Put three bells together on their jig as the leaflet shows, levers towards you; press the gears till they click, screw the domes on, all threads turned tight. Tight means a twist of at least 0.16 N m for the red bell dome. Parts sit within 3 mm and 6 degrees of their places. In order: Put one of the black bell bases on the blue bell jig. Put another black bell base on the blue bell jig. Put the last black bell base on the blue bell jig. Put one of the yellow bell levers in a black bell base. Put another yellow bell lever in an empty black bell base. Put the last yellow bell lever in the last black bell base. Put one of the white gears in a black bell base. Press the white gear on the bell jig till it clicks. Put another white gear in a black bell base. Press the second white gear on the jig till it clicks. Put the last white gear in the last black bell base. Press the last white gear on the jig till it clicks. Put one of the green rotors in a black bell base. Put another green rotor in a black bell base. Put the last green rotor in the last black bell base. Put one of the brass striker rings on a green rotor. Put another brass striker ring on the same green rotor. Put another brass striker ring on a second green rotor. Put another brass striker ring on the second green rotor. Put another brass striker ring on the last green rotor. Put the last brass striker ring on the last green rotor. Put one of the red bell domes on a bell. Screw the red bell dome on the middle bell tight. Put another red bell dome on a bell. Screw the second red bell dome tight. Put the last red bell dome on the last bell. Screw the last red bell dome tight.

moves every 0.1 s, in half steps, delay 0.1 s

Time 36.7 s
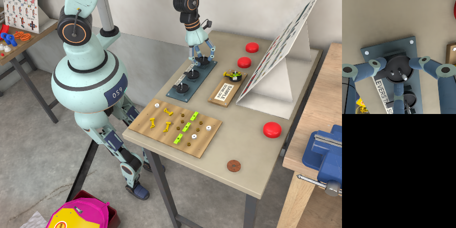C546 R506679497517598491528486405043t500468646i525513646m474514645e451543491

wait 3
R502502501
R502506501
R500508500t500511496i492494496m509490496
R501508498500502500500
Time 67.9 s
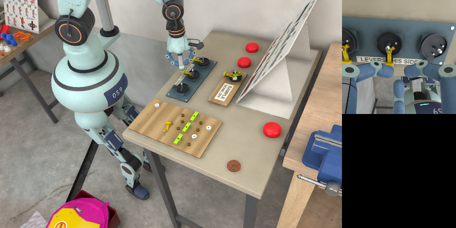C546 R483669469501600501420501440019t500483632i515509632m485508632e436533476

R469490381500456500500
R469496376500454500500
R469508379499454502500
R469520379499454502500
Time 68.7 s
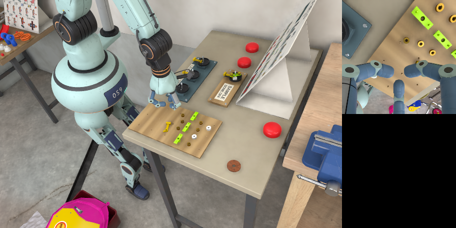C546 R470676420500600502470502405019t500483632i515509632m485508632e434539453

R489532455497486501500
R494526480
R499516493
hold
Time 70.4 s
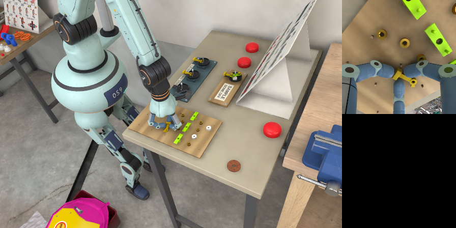C546 R469688415500600501476501403019t500483632i515509632m485508632e440548444

Rm499500501
Ri500500501
Rt500505501i496498501m504498501
Rm504498500
Rt500505500i496497500m505498500
Rt500500499i498499500m502499500
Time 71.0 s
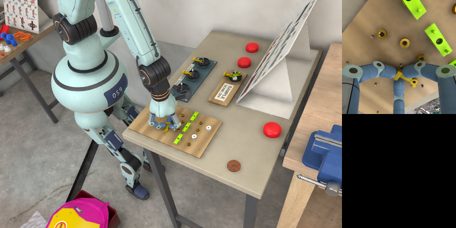C546 R469687415500600501476501403012t500487633i512507633m488507633e440548445

Rt500504497i494496496m506497496
Rt500508494i489493491m511493491
Rt500512492i485491487m515491487
hold
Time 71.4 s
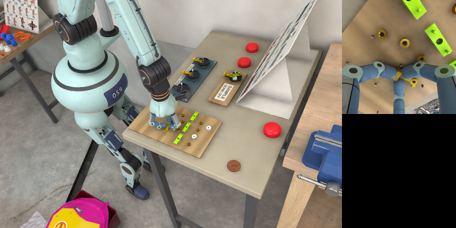C546 R469688415500600501476501403010t500487632i511507632m489507632e440548444

Rm514491488
hold
hold
R500490500
R499480502
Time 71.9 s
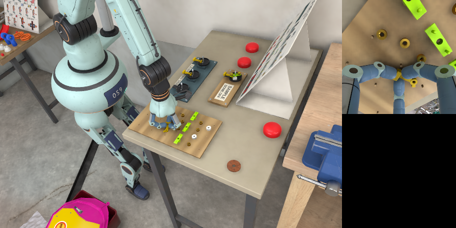C546 R469686415500600501476501403010t500487632i511507632m489507632e440547445

R501464512500494500500
R503454530500480500500
R507450559500454500500
R511454587500430500500
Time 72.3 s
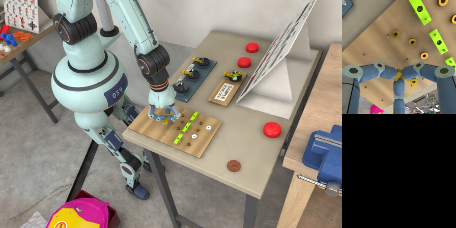C546 R470678422500600500494500400010t500487632i511507632m489507632e435540453

R513460606500414500500
R513466615502404501500
R515474616502402501500
R514486613502408501500
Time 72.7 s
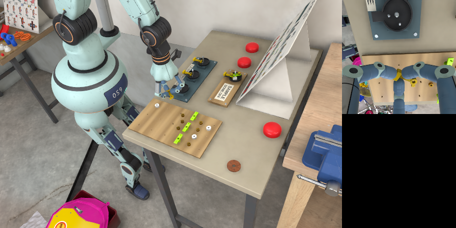C546 R473670447500600500559500419010t500487632i511507632m489507632e431533467

R511504596502428501500
R509520573503452499500
R506528543503474499500
R503524517
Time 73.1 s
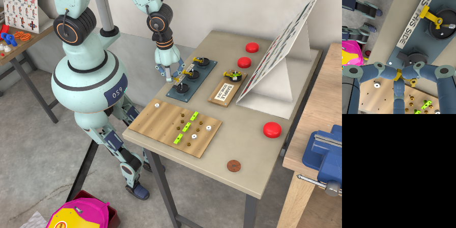C546 R475674463500600500586500448010t500487632i511507632m489507632e434533472

R502514505502498501500
hold
hold
hold
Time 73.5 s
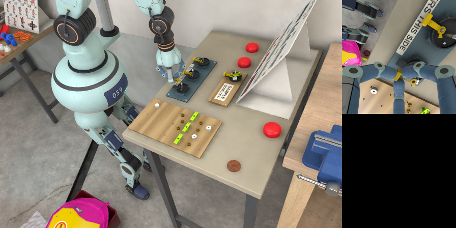C546 R475675464500600500586500449010t500487632i511507632m489507632e436534472

R498504499
R498508499
R499510502501502498500
R499510502
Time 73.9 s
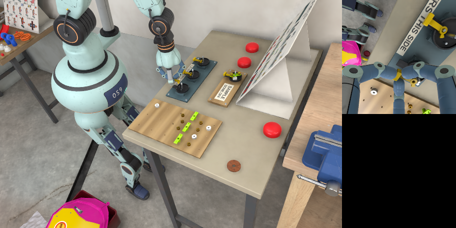C546 R474676464500600501586500448010t500487632i511507632m489507632e437535472

R500510500500502500500
R500512500
R499512502
R499510502
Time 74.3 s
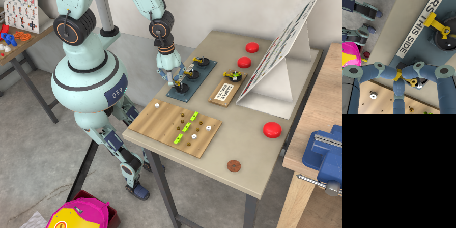C546 R474679464500600501585500447010t500487632i511507632m489507632e439536471

R500510500
R500510500t500510494i485490487
R500512500
R500512500
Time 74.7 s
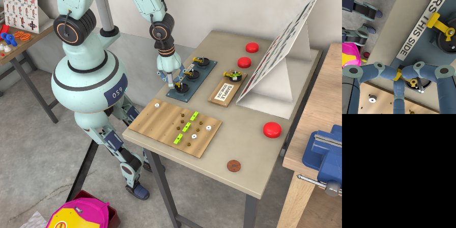C546 R474681464500600501585500447010t500487632i511507632m489507632e441538471

R501510498
R500510500
R500510500
hold
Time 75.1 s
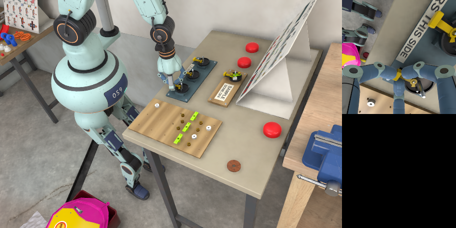C546 R474683464500600501585500447010t500487632i511507632m489507632e443539470

hold
hold
Rt500506497i491494494m508494494
Rt500501500i499499500m501499500
Rt500498500i502501500m498501500
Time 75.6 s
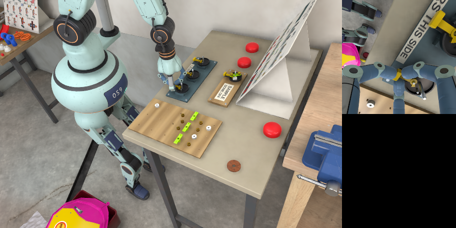C546 R474683464500600501585500447010t500487632i511507633m489506633e443539470

Rt500496500i504502500m496502500
hold
Rm498501500
hold
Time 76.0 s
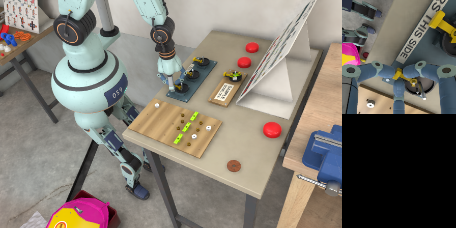C546 R474683464500600501585500447018t500483632i515509633m485508633e443539470

Rt500499500
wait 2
R500492500t500498500i502501500m498502500
R500480500
R499470502
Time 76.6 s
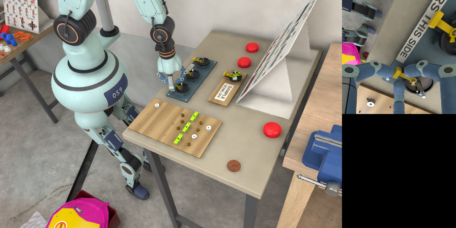C546 R474680464500600501585500447022t500481632i516510633m484510633e441538470

R496460498500498500500
R485452480500482500500m499500500
R470452457500460500500
R452478433500432500500
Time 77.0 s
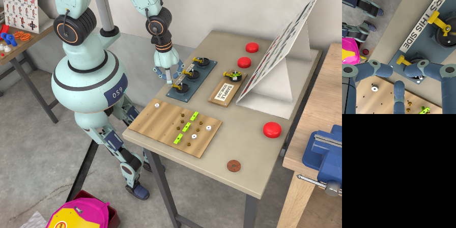C546 R470671457501600501594499467023t500480632i517510633m483510633e431532471

R441510419500412500500
R444532422500416500500
R454540438500434500500
R470536461499460502500
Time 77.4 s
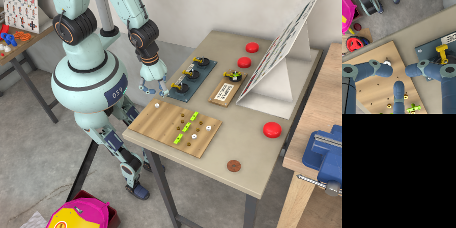C546 R460677443501600502598499519023t500480632i517510633m483510633e430534462

R486528482497484501500
R495518496497494501500
hold
hold
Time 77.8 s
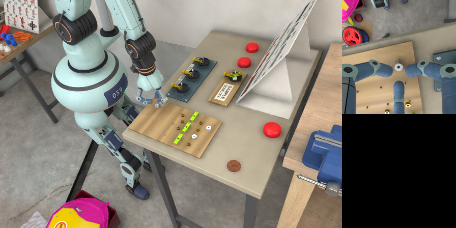C546 R458680441500600501596500526023t500480632i517510633m483510633e433536459

hold
R501508498
R501516498
R501520498
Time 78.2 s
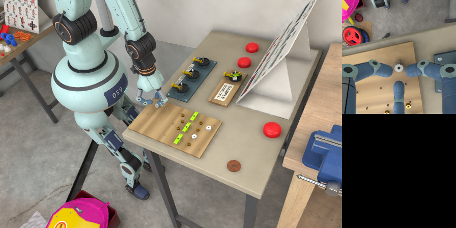C546 R458682441500600500596500526023t500480632i517510633m483510633e434537458

R501520498
R501520498
R500518500
R500514500
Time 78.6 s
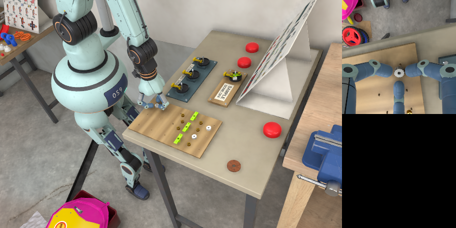C546 R458687440500600500596500526023t500480632i517510633m483510633e438540456

R500508500
R499504502
hold
R500502500
hold
